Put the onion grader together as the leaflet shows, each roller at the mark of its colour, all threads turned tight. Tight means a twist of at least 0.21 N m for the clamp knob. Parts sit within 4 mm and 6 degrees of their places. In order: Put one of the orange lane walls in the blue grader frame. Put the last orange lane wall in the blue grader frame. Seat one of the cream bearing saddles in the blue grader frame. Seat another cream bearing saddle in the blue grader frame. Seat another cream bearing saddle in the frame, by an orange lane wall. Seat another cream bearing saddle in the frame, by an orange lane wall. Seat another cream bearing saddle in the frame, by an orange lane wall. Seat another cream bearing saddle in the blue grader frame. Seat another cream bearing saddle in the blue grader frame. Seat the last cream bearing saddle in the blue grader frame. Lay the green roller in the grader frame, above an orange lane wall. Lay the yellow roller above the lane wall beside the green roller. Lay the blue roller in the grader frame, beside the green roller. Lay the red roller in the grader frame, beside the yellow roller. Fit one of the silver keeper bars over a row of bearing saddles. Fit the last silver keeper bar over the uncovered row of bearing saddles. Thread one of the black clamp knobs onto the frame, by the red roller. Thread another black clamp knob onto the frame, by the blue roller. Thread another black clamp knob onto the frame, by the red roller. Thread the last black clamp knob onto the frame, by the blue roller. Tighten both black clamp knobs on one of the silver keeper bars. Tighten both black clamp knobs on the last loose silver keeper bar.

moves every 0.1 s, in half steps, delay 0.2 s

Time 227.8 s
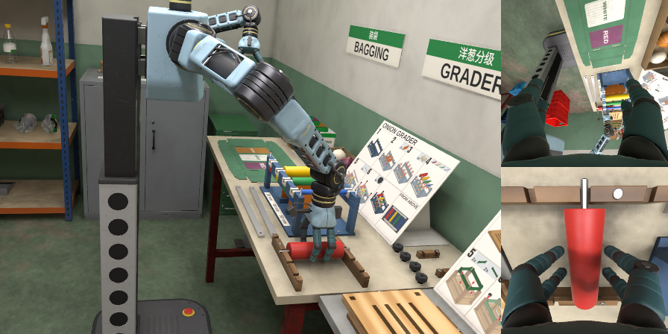C520 R562650501500600500477500597054t519465631i519535631m481535631r481465631e516544466 L507567681500592461600500500112t519566631i519434631m481434631r481566631e433540701

Rt500505500i500495500m500495500r500505500
Rt500505500i500495500m500495500r500505500
Rt500505500i500499500m500499500r500505500
Rt500501500i500498500m500499500r500501500
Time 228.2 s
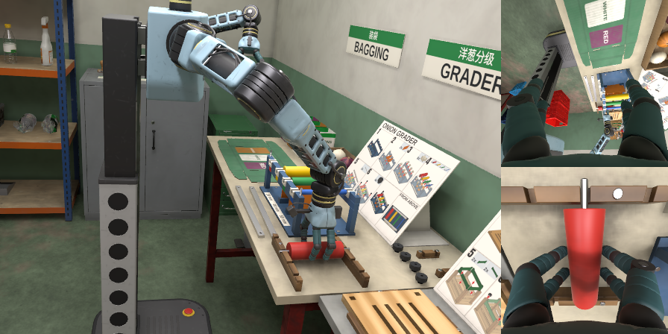C520 R562649502500600500477500597043t519471631i519530631m481530631r481471631e516544466 L507567681500592461600500500112t519566631i519434631m481434631r481566631e433540701

Rt500511498i500482496m500482496r500517496
Rt500521493i500466487m500466488r500531488
Rt500528489i500458480m500458480r500541481
hold
Rr500539481
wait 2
R498492501
R498480501
R498462501
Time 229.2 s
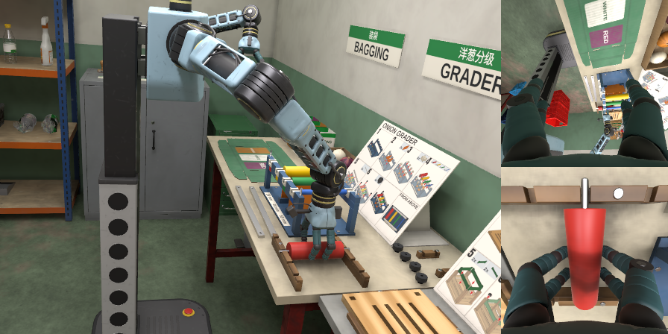C520 R562650501500600500477500597038t519473631i519528631m481528631r481473631e516544466 L507567681500592461600500500112t519566631i519434631m481434631r481566631e433540701

R498442501
R498414508
R497384521
R496364543
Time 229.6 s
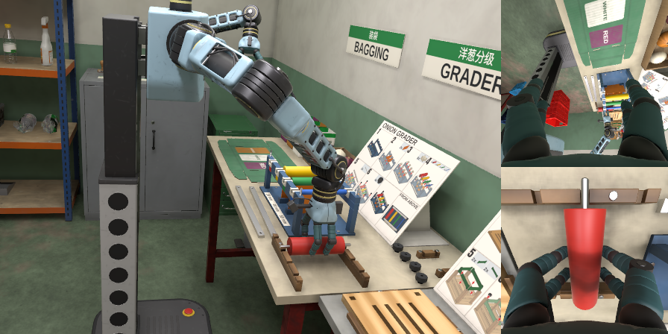C520 R562643502500600500477500597038t519473631i519528631m481528631r481473631e513541463 L507567681500592461600500500112t519566631i519434631m481434631r481566631e433540701

R494356568
R493364593e518472510
R492378617e543470527
R491398634
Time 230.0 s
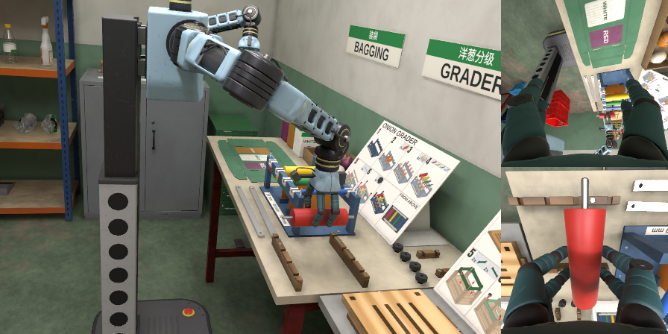C520 R561622509501600500477500597038t519473631i519528631m481528631r481473631e510536461 L507567680500592461600500500112t519566631i519434631m481434631r481566631e433539701

R488416648
R489434657
R487450662
R488466667e589490617
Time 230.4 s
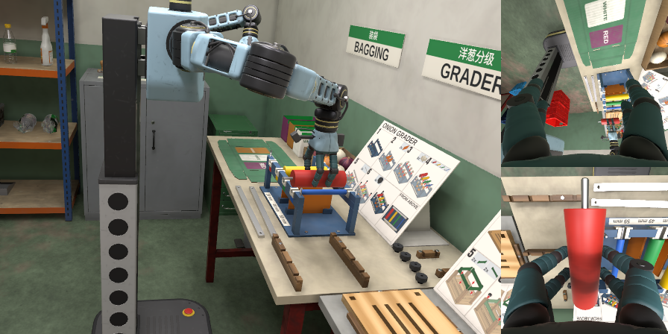C520 R560606531500600500477500597038t519473631i519528631m481528631r481473631e522532470 L507567681500592461600500500112t519566631i519434631m481434631r481566631e434540701

R487480670e581492631
R485492671e571500642
R485504671e558506650
R487516670e542514656
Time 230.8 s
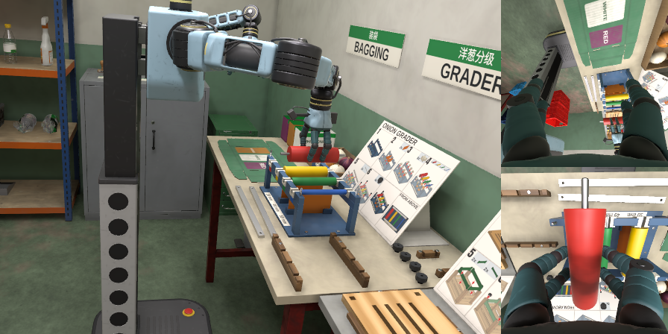C520 R559600559500600499477501597038t519473631i519528631m481528631r481473631e536531491 L507567681500592461600500500112t519566631i519434631m481434631r481566631e433539701

R486528668e528522663
R487542658e511534654
R489556642e496540643
R490562611
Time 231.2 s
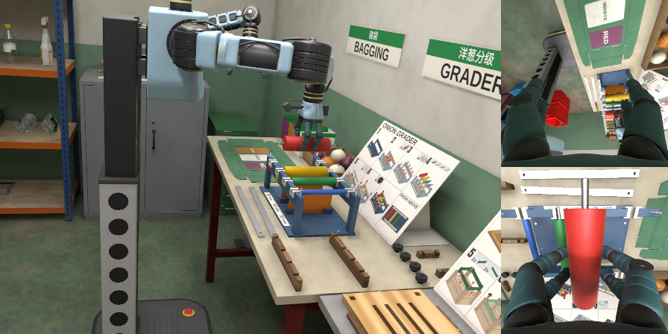C520 R558604587500600499477501597038t519474631i519528631m481528631r481473631e542534517 L507567681500592461600500500112t519566631i519434631m481434631r481566631e433540701

R493560571
R496548538
R498532515
R500518504
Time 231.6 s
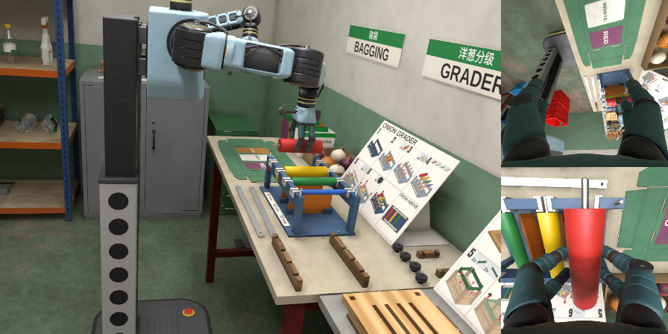C520 R556613605499600499477501597038t519474631i519528631m481528631r481473631e540541533 L507567681500592461600500500112t519566631i519434631m481434631r481566631e433539701

hold
hold
hold
hold
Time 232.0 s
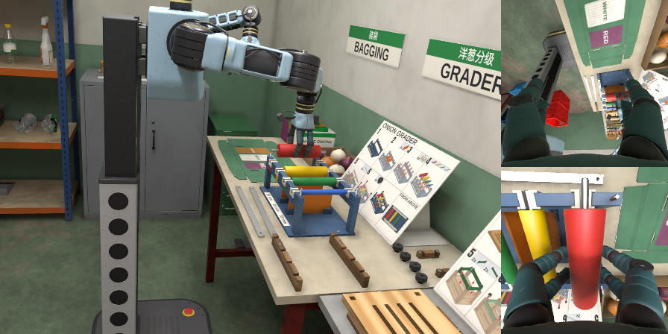C520 R557617606500600500477500597038t519474631i519528631m481528631r481473631e540542534 L507567681500592461600500500112t519566631i519434631m481434631r481566631e433539701

hold
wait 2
R497496495
hold
hold
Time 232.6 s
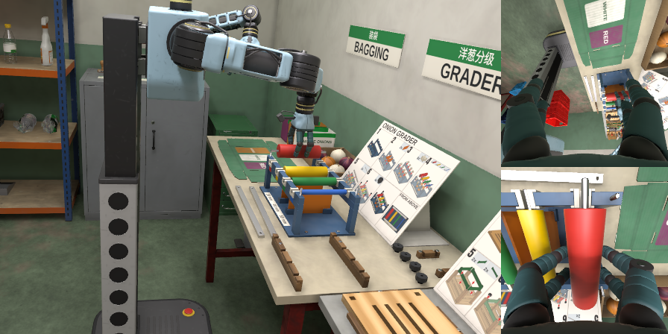C520 R557617606500600500477500597038t519474631i519528631m481528631r481473631e540542534 L507567681500592461600500500112t519566631i519434631m481434631r481566631e433539701

hold
R498506494
R497514492
R497518492
R498514494
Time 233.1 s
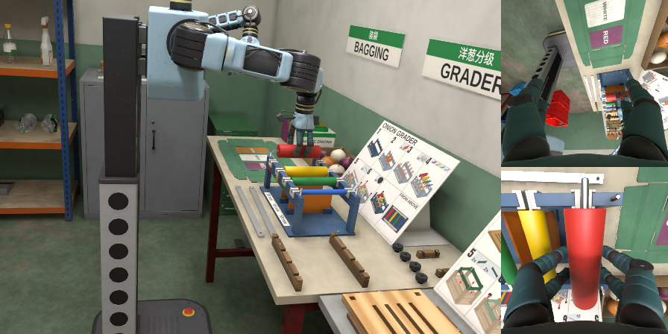C520 R556618606500600500477500597038t519474631i519528631m481528631r481473631e540543533 L507567681500592461600500500112t519566631i519434631m481434631r481566631e433539701

hold
R499502498
hold
hold
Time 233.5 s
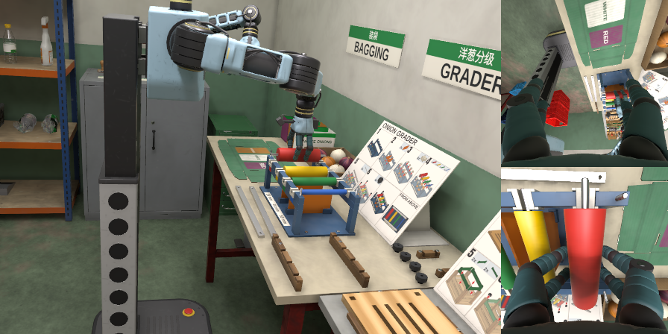C520 R557620605500600500477500597038t519474631i519528631m481528631r481473631e540544533 L507567681500592461600500500112t519566631i519434631m481434631r481566631e433539701

hold
R498512497
R498526497
R497538499
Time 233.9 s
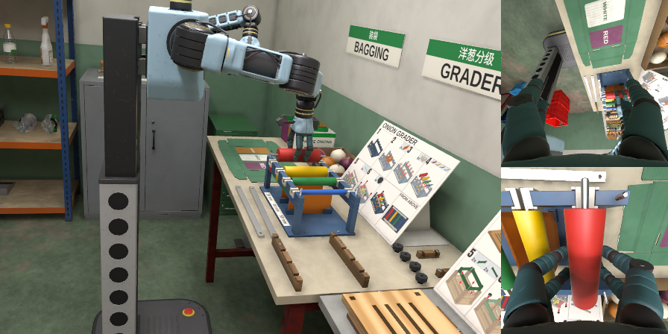C520 R557622605500600500477500597038t519474631i519528631m481528631r481473631e539544534 L507567681500592461600500500112t519566631i519434631m481434631r481566631e433539701

R497536499
R499526498
R498512497501500497500
hold
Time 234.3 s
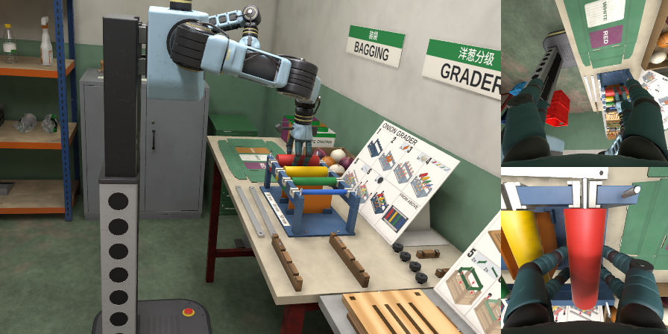C520 R556627606500600500477500597038t519474631i519528631m481528631r481473631e538548535 L507567681500592461600500500112t519566631i519434631m481434631r481566631e433539701

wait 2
R499502498t500520494i500468487m500468487r500531488
Rt500507498i500488497m500488497r500511497
Rt500499500i500501500m500501500r500499500
Rt500497500i500503500m500503500r500497500
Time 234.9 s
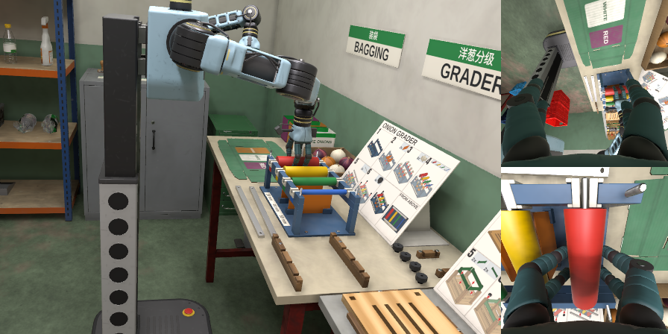C520 R557627606501600500477500597039t519473631i519528631m481528631r481473631e538548535 L507567681500592461600500500112t519566631i519434631m481434631r481566631e433539701

Rt500495500i500505500m500505500r500495500
R498500497t500492500i500507500m500507500r500492500
Ri500505500
Rt500496500m500503500r500496500
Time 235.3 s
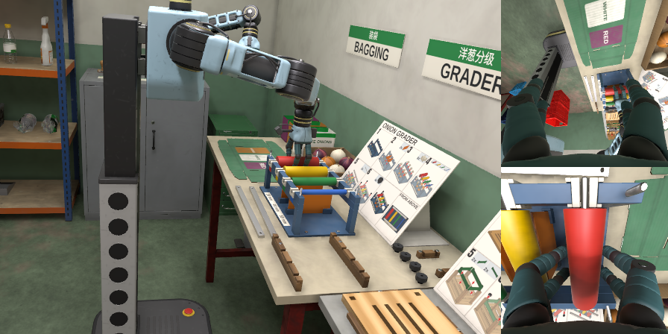C520 R557628606501600500477500597047t519469631i519532631m481532631r481469631e538548535 L507567681500592461600500500112t519566631i519434631m481434631r481566631e433539701

hold
hold
hold
hold
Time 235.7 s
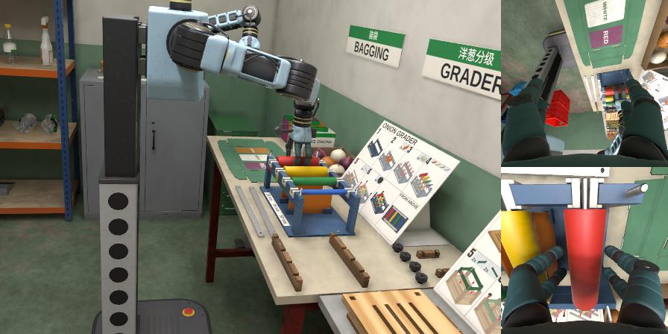C520 R556628606501600500477500597056t519464631i519536631m481536631r481464631e538548535 L507567681500592461600500500112t519566631i519434631m481434631r481566631e433539701

R499496498
R499480498
R497462495500502500500e507476496
R490440488500510500500e511464481
R478428476500522500500e515458467
R457426454501548502500e516458440
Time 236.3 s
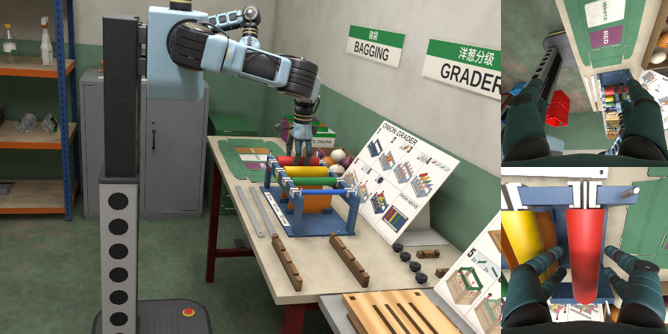C520 R556623605501600500479500598056t519464631i519536631m481536631r481464631e539545534 L507567681500592461600500500112t519566631i519434631m481434631r481566631e433539701

R438434433501572502500e514460422
R421452413501592502500
R412472402499602503500
R405496399499608503500
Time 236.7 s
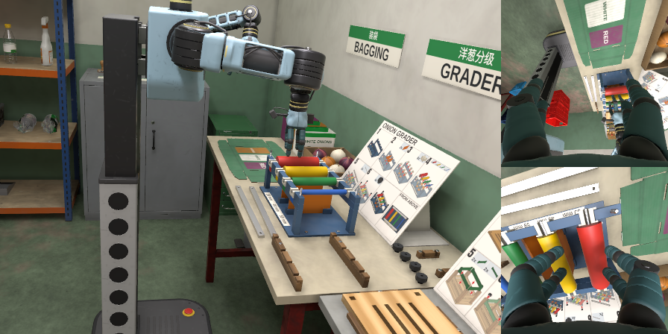C520 R548612596501600501513499599056t519464631i519536631m481536631r481464631e542538522 L507567681500592461600500500112t519566631i519434631m481434631r481566631e433539701

R404518398499610503500
R406544401499608503500e487520423
R411566405499604503500e481538429
R420590416499592503500e478552440
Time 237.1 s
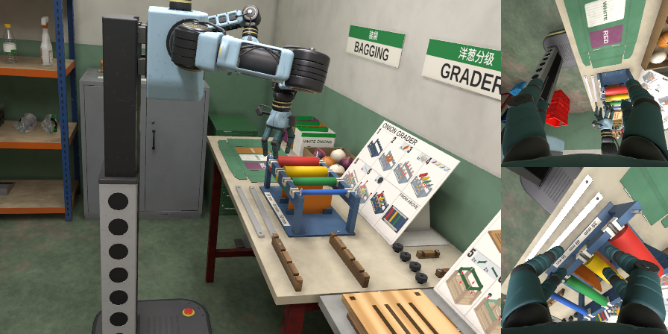C520 R533614580501600500568499574056t519464631i519536631m481536631r481464631e541539506 L507567681500592461600500500112t519566631i519434631m481434631r481566631e433539701

R429610426499580503500e475566454
R445624443499560503500e475572471
R460630459501544502500e476570489
R475616476500526500500
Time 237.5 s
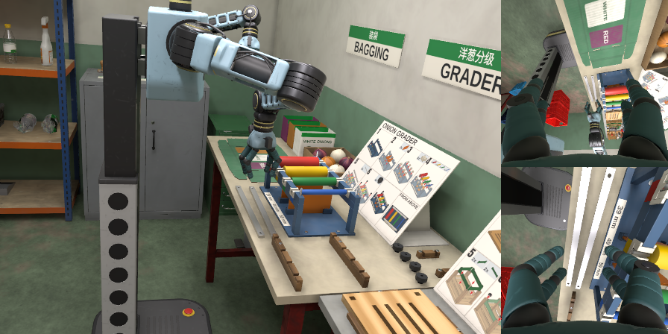C520 R521630568500600500594500534056t519464631i519536631m481536631r481464631e537549498 L507567681500592461600500500112t519566631i519434631m481434631r481566631e433540701

R486592485
R493556493
R495528496
hold
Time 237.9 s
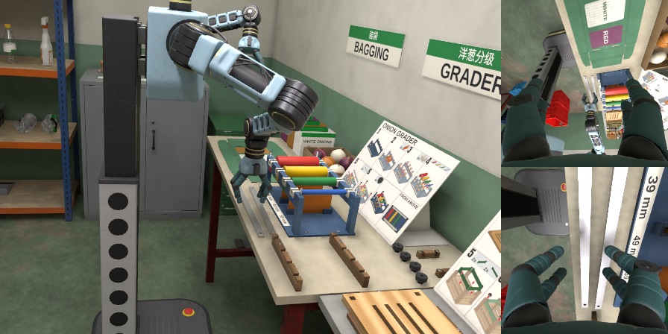C520 R518647565500600500597500523056t519464631i519536631m481536631r481464631e534557499 L507567681500592461600500500112t519566631i519434631m481434631r481566631e433539701

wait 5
R500498500
hold
hold
R499500498
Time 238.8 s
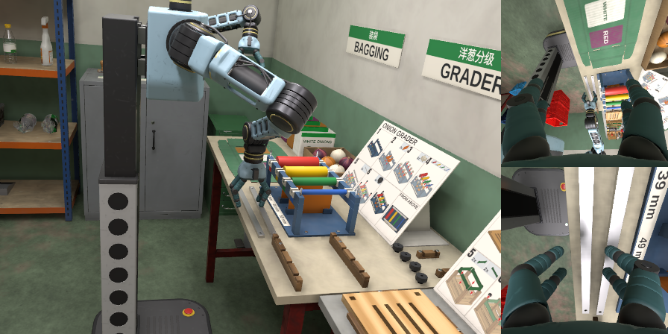C520 R518648565500600500597500523056t519464631i519536631m481536631r481464631e534558499 L507567681500592461600500500112t519566631i519434631m481434631r481566631e433539701

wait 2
Rt500512500i500488500m500488500r500512500
hold
Rt500512500i500488500m500488500r500512500
Rt500503500i500494499m500494499r500506499
Rt500512497i500482494m500481494r500518494
